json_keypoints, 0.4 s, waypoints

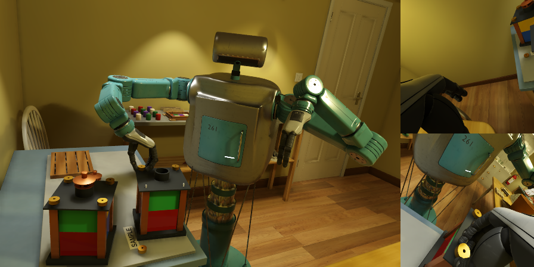R 494 -145 981, 0 -1 -100, -66 76 0, 20, tips 15 29 124, 24 63 125, 7 63 126. L 379 285 1100, 0 0 -100, -100 0 0, 96, tips 15 12 123, 21 -106 124, 4 -106 125. Base. Camera 1226 361 1384, -88 -37 -29, -42 90 11
{"right": {"points": [494.4, -143.9, 1100.5, 507.3, -159.6, 980.6, 481.2, -129.5, 980.4], "thumb": [14.5, 28.6, 124.3], "index": [23.9, 63.4, 125.4], "middle": [6.7, 63.4, 125.7]}, "left": {"points": [379.1, 285.6, 1219.9, 320.9, 285.5, 1100.0, 436.9, 285.5, 1099.9], "thumb": [15.1, 12.0, 123.1], "index": [21.2, -105.7, 124.2], "middle": [4.1, -106.2, 125.3]}, "base": [0.0, 0.0, 0.000]}

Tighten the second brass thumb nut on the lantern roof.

{"right": {"points": [493.7, -144.4, 1100.5, 492.7, -156.5, 980.6, 495.7, -133.6, 980.4], "thumb": [15.8, 38.5, 121.9], "index": [22.9, 58.5, 124.1], "middle": [6.5, 57.4, 123.2]}, "left": {"points": [379.4, 285.4, 1219.3, 321.2, 285.4, 1099.4, 437.2, 285.3, 1099.3]}}
